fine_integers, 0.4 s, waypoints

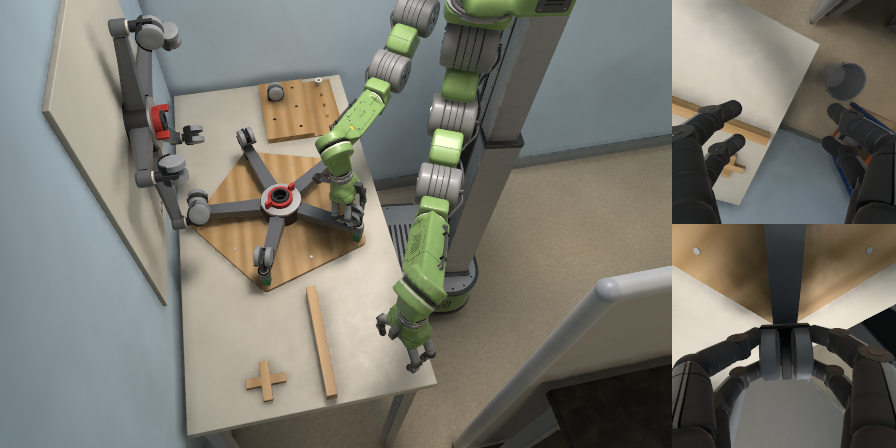R 324 286 105, -19 9 -98, -45 -89 1, 37, tips 18 -25 145, 18 28 145, -18 29 145, -18 -25 144. L 249 705 198, 0 0 -100, -51 86 0, 78, tips 18 47 146, 18 -47 147, -18 -47 146, -18 47 147. Base. Camera 426 1109 1259, -4 -57 -82, -100 6 1
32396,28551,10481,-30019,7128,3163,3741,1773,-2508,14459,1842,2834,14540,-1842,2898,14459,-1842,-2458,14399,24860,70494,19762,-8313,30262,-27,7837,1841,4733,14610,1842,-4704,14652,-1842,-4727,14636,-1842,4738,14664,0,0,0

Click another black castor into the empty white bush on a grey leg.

32177,28387,10206,-30014,7382,3260,4154,1768,-2833,14481,1842,3010,14574,-1842,3023,14484,-1842,-2579,14414,24841,70493,19741,-8313,30265,-26,7848,1836,4772,14606,1842,-4780,14650,-1842,-4711,14633,-1842,4743,14651,1,5,1
